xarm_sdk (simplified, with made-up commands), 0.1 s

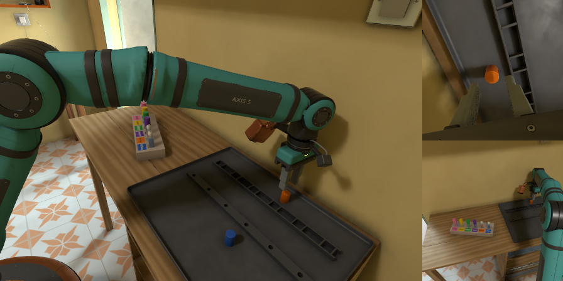R 813 -394 846, 0 0 -100, -99 17 0, 38. Camera 289 -605 1278, 60 61 -51, 73 -68 5
arm.set_servo_cartesian([813.5, -394.5, 845.9, 179.8, 0.0, -99.5])
arm.set_gripper_position(291)

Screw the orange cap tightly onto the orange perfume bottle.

arm.set_servo_cartesian([814.4, -395.7, 833.5, 179.9, -0.2, -98.0])
